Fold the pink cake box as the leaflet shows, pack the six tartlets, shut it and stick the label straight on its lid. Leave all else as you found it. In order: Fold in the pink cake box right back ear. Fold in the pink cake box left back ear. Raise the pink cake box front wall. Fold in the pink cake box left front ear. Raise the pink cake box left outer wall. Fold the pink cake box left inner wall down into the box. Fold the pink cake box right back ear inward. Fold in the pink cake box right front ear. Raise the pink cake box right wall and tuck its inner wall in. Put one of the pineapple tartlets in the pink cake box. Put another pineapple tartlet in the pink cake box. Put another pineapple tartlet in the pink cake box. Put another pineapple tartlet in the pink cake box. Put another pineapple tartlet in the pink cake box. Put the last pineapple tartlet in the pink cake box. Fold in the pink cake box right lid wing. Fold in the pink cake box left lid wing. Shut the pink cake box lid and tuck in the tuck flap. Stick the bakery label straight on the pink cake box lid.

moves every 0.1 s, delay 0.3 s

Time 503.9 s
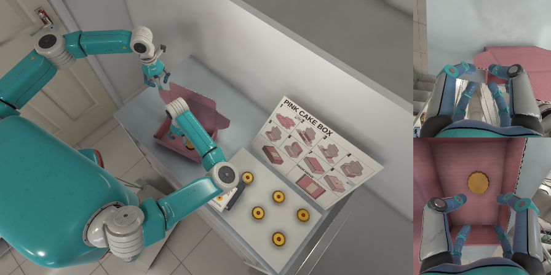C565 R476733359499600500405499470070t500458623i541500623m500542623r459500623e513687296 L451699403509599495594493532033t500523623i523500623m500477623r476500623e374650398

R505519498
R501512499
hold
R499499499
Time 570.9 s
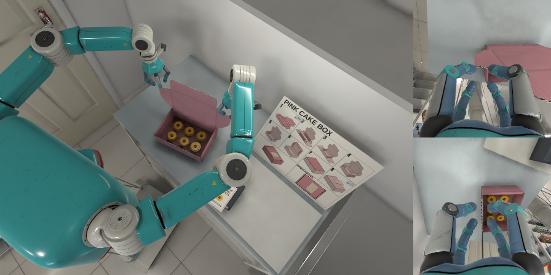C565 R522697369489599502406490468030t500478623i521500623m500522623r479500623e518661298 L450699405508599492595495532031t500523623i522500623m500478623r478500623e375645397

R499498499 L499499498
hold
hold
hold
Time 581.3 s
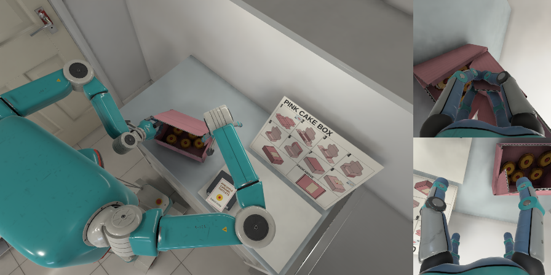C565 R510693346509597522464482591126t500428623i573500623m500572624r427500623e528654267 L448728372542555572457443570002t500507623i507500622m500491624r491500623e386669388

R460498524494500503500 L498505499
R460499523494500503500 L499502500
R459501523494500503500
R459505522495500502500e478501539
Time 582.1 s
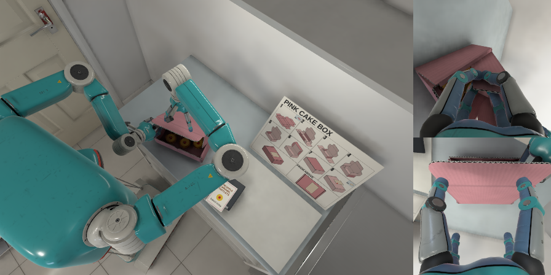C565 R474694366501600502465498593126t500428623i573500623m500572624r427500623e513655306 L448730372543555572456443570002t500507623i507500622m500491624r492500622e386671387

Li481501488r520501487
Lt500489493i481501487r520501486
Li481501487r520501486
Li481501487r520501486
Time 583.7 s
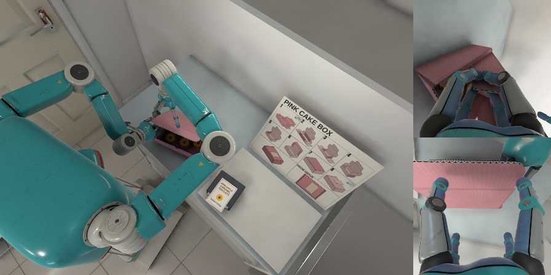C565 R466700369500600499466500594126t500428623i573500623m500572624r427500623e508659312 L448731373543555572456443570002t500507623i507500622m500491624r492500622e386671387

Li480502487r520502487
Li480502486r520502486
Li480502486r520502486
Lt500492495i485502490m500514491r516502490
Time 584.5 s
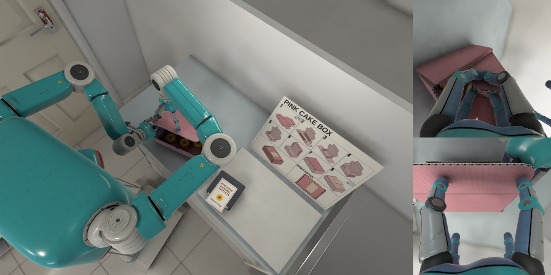C565 R466703369500600500466500594126t500428623i573500623m500572624r427500623e508660311 L448731373542555572456443570003t500507623i507500622m500491624r492500622e386671387

L500498500t500504500i505500500m500496500r496500500
Lt500514500i514500501m500487499r487500500
Lt500519500i522500501m500483500r477500500
Lt500515500i516500501m500485500r484500501
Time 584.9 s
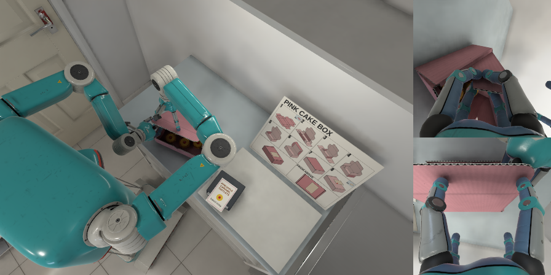C565 R466703369500600500466500594126t500428623i573500623m500572624r427500623e508660311 L448731373543555572456443570009t500511623i511500622m500488624r488500622e385671388

Ri499500500 Li509500501m500491500r491500501
hold
hold
Ri501500500 Lr501500500
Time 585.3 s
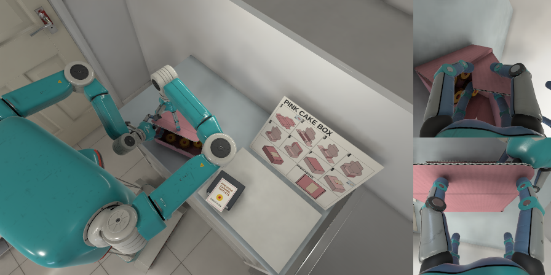C565 R466703369500600500466500594126t500428623i573500623m500572624r427500623e508660311 L448731373543555572456443570042t500528623i528500623m500473623r471500623e385671388

Ri501500500
hold
L499498498
L498496497
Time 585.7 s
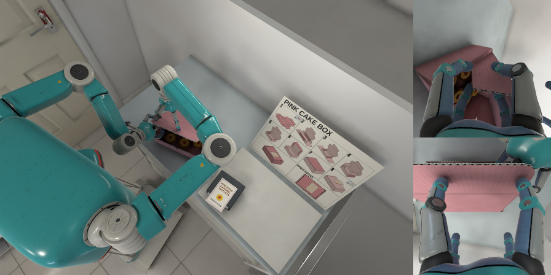C565 R466703369500600500466500594126t500428623i572500623m500572624r427500623e508660311 L448731373543555572456443570044t500529623i529500623m500471623r471500623e385671388

L496494493
L494491490
L492489486
L490487484
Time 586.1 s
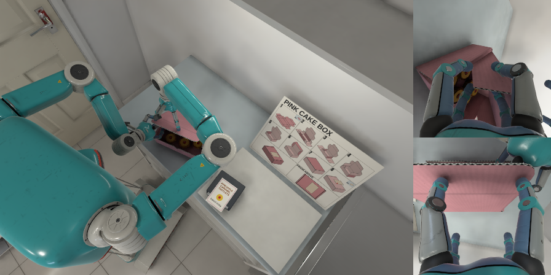C565 R466703369500600500466500594126t500428623i572500623m500572624r427500623e508660311 L447730371543555572456443570044t500529623i529500623m500471623r471500623e386671387

L490486484
L489488487499500500500
L479492499495501501500
L470496512490502502500
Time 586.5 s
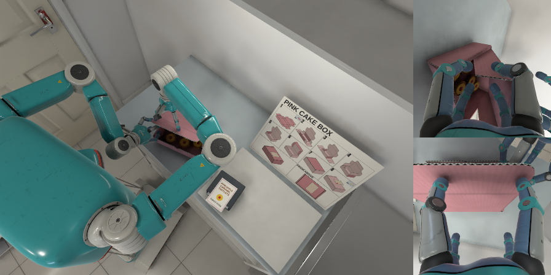C565 R466703369500600500466500594126t500428623i572500623m500572624r427500623e508660311 L443725365543555571456444570044t500529623i529500623m500471623r471500623e387670386

Ri501500500 L474500516485504502500
R498500499 L485503513481505501500
R496509492 L496504509478507500500e450513524
R493519484501500499500i501500499 L502505507476508498500e447525518
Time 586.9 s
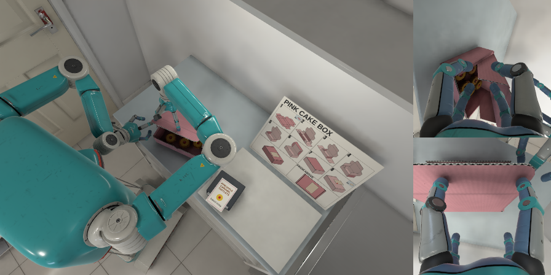C565 R466703369500600500466500594126t500428623i573500623m500572624r427500623e508660311 L433724368544566561460454579044t500529623i529500623m500471623r471500623e375670396

R491523482 L504505508476508497500e450523513
R492525483501500499500 L506506508476508498500e459513509
R493525485 L509507511476508497500
R493527487501500500500 L512508515477506497500
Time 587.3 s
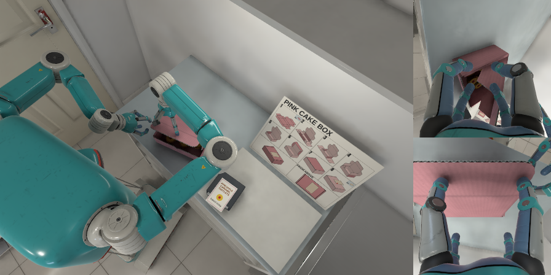C565 R464711364501600500467500594126t500428623i573500623m500572624r427500623e510665309 L433728371550581530469485594044t500529623i529500623m500471623r471500623e353677404

R494527489501500500500 L517511522478504497500
R495528490501500499500i499500501 L523513528478503497500
R496529492 L523513529480502497500
R497527494501500500500t500499500 L520513525483501497500
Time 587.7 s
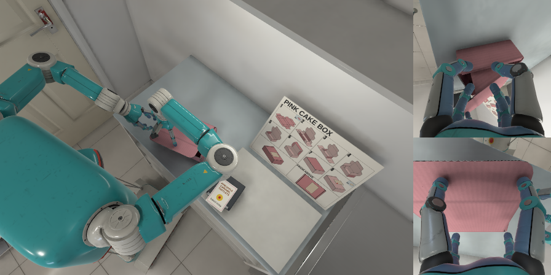C565 R461723359501600501467499594126t500428623i574500623m500572624r427500623e511672306 L439733378555584495478520595044t500529623i529500623m500471623r471500623e342680406

R498516496 L512513515490501497500
L505512506496500498500
L501512500499500500500
L500512499
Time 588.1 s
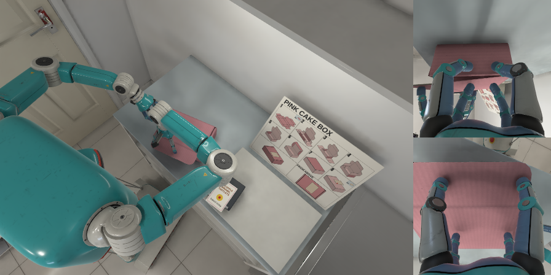C565 R460734356501600502467498594126t500427623i573500623m500572624r427500623e511678304 L447740388558577474481544588044t500529623i529500623m500471623r471500623e345685404

L499509499
Rt500501500
L498508499500500502500
Ri500500499 Lm500501501
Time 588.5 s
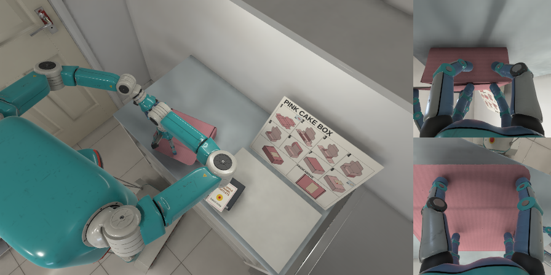C565 R460734356502600503467498594126t500427623i573500624m500572624r427500623e511678304 L448742388559576473482546587045t500529623i529500623m500471623r471500623e345687403

hold
hold
hold
R501499501
Lr500500501
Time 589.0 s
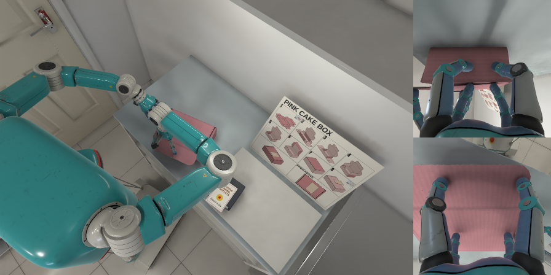C565 R460734356502600503467498594126t500427623i573500623m500572624r427500623e511678304 L448742388560575472483546587045t500529623i529500623m500471623r471500623e345688403

Ri500500501
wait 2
R499503496502499499500 Lm500502502
R498507491505499498500
R499507492510500495500i499500500
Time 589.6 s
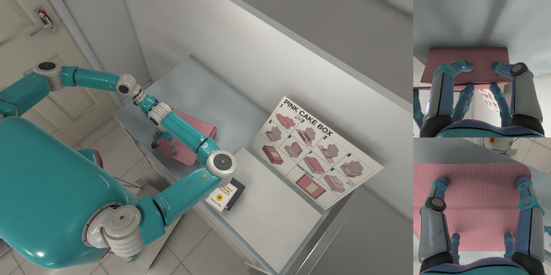C565 R460734356502600503467498594126t500427623i573500623m500572624r427500623e511678304 L448742388560575472483546587044t500529623i529500623m500471623r471500623e345688403

R500504496514500493500 L499508498
R500504497516500492500 Lm500503500
R500505497517500492500
R500507497517500492500 Lr501500500
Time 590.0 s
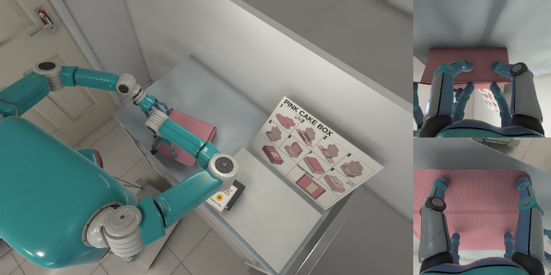C565 R460736354508598516466487593126t500427623i573500623m500572624r427500623e512680301 L447742389560575472482547587045t500529623i529500623m500470624r471500624e345688403

R500509497517500492500
R499510496517500492500e498514494
R500511497518500492500e496516494 Lm500504500
R500512499518500491500i498500501e495519495
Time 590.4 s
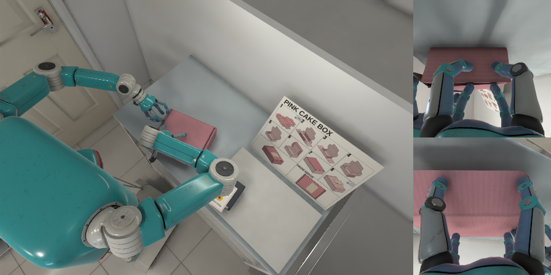C565 R459738353519590539463469588126t500427623i573500623m500572624r427500623e513684298 L447742389560575472482547587045t500529623i529500623m500470624r471500624e345688403

R501510500516500492500e494517496 Lr502500500
R503499504507500497500
R505486508497500502500
R505480511492500504500t500503501i497500501 Lm500505499r502500499
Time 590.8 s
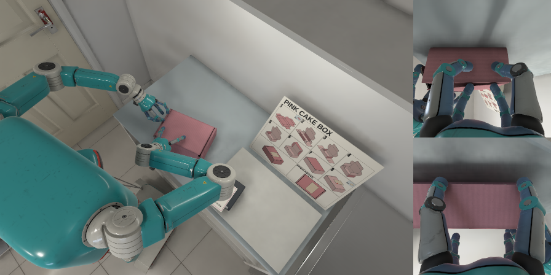C565 R459742353528575559458454578126t500426622i573500623m500572624r427500623e511690296 L447742389560575472482546587045t500529623i529500623m500470624r471500624e345688403

R506480512489501505500
R507480513489501505500t500504502
R507481514490500505500
R508485516490500505500t500505502i496500502 Lm500506500
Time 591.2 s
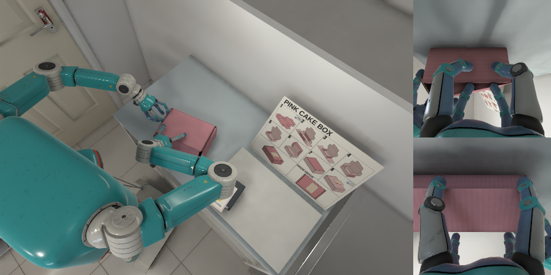C565 R461736355525583550461461583126t500425622i574500622m500572624r427500623e513684298 L447742389560575472482546587045t500529623i529500623m500470623r471500623e345688403

R509490518490500505500t500505502i496500502 Lr503500500
R509496520491500505500t500505502i495500502 Lm500506499
R509500520491500505500
R507502515491500505500 Lm500507499
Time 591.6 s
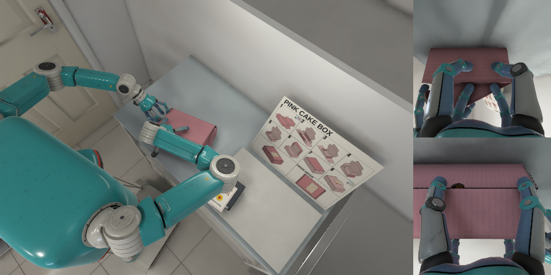C565 R463731361518591536463472589126t500426623i574500623m500572624r427500623e513677301 L447742389560575472482547587045t500529623i529500623m500470623r471500623e345688403

R504503509490500505500
R502503504489500506500
R501503502488500506500r501500501
R499504498487500506500t500503501r503500502 Lm500508499r504500500
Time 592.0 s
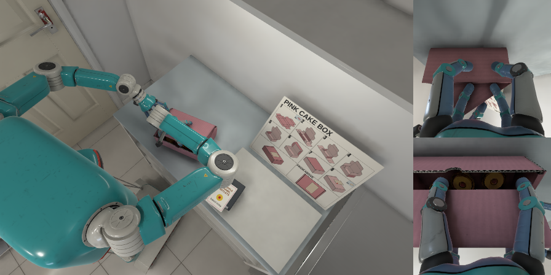C565 R465732366511597523465482592126t500428624i572500623m500574623r426500622e511676304 L448742389560575472482546587045t500529623i529500623m500470623r471500623e345688403

R498506495486500506500m500495502r505500503
R498505494487500506500r506500503
R497505494487500506500t500501500i498500501m500494502r507500503
R498507495486500506500m500493503
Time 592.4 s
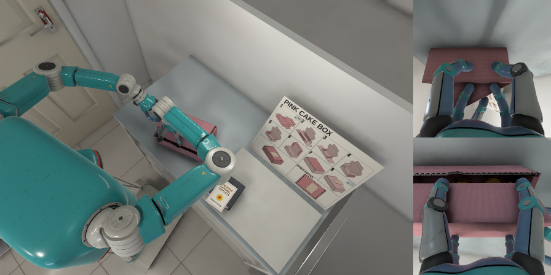C565 R465733365503600506466495594126t500429624i572500623m500576622r423500622e509676306 L448742389560575472482546587045t500529623i529500623m500470623r471500623e345688403

R498506496487500506500t500498499i502500500r508500503 Lm500508499
R499504497492500504500t500497499i503500499m500493502
Rm500493503
R499501499498500501500
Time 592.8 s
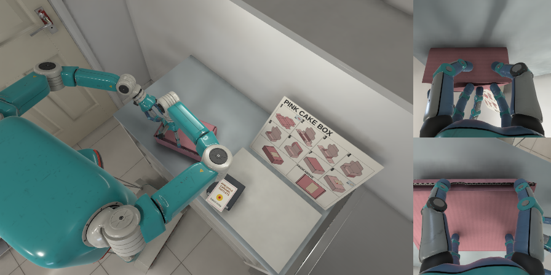C565 R464735363495599489466509594126t500430624i570500624m500575622r426500623e507678309 L448742389560575472482546587045t500529623i529500623m500470623r471500623e345688403

Rm500494503r506500502 Lm500509498
Lr504500499
R500499497498501501500t500504500i496500500m500492501r507500501 L498507498t500495500i495500500m500510499r507500500
R505487491496505503500t500512500i488500500m500487500r512500500 L498501498t500494500i494500500m500507500r506500500
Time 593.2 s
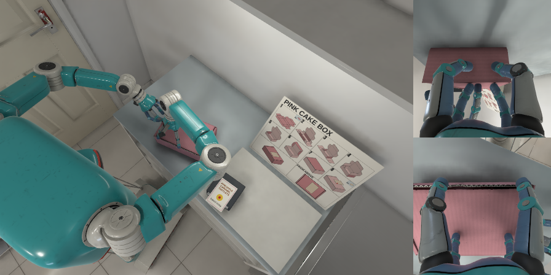C565 R464735363494599487466510594126t500427623i573500623m500573623r427500623e506678309 L448742389560575472482546587045t500529623i529500623m500470623r471500623e345688403

R510475485495510505500e515487487 L498494498m500506500
R516472478494516506500t500510500i490500500m500491499r509500499 L499488498t500494500i494500500m500507499r507500499
R518478472493520508500t500507499i490500499m500490499r509500499 L501483500501500502500t500494500i494500500m500507499r507500499
R519484468492522509500t500506500i489500500m500489500r510500500 L507479505503500506500t500494500i494500500m500506500r506500500
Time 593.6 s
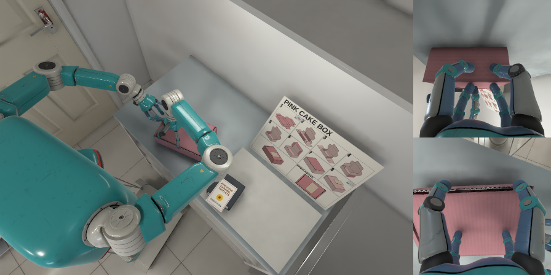C565 R466730360489598484473513595111t500437624i563500624m500561624r438500624e510675306 L447742388559576472482546587036t500524623i524500623m500474624r474500624e345687403

R521487467492523509500t500505500i489500500m500489500r511500500 L514477511506500510500t500494500i494500500m500505500r505500500
R523489467492524510500t500506500i488500500m500488500r512500500 L518476514506500512500t500494500i494500500m500505500r505500500
R522491467492524510500t500507500i489500500m500489500r511500500 L517477514506499512500t500494500i494500500m500506500r506500500
R521493466492524509500t500508500i489500500m500488500r512500500 L510485508504499507500t500494500i494500500m500506500r506500500
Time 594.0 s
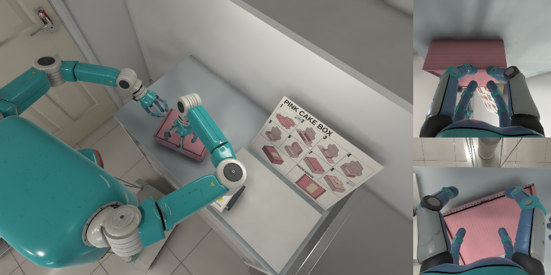C565 R474723347471593480503522597092t500445623i551500623m500550623r449500623e520674291 L450734391552582476478540589023t500517623i518500624m500481624r481500623e351679404

R521496465492524509500t500508500i488500500m500488500r512500500 Lt500494500i494500500m500506500r506500500
R521497466492524509500t500508500i488500500m500488500r512500500 Lt500494499i493500499m500506499r506500499
R521497466492523509500t500510500i494500500m500494500r506500500 L499498499t500494499i493500499m500506499r506500499
R522497465492523510500t500512500i494500500m500495500r506500500 Lt500495500i493500500m500506500r506500500
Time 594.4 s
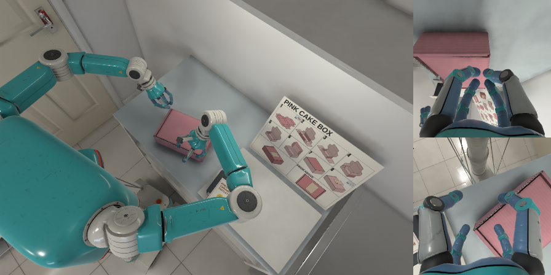C565 R484720332450585484534536587070t500454623i539500624m500537623r462500624e526673270 L455728395543588480473533590009t500510624i512500624m500487624r487500624e360672403

R521497466492524510500t500512500e499484453 Lt500496500i494500499m500505500r505500500
R521497466492524509500t500503499i492500498m500493498r508500498e497479457 Lm500505500r506500500
R521498465492523509500t500503500i498500500m500499500r501500500 Lt500495497i492500496m500505497r506500497
R521499464492523509500t500502500 Lt500490495i485500492m500512494r513500493
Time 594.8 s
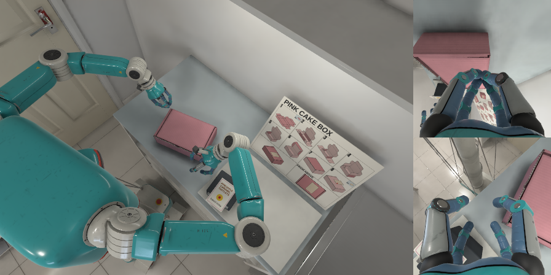C565 R493719318434575495556553564049t500467623i531500624m500530623r470500624e528668249 L455728395543588480473533590001t500506625i508500625m500492624r491500624e360672403

R522499464492524509500 Lt500486492i479500488m500517489r518500488
R521500463492524509500t500502500i501500500 Lt500483490i475500484m500521486r522500485
R520501463492523509500 Li475500483r522500485
R521501463492523509500
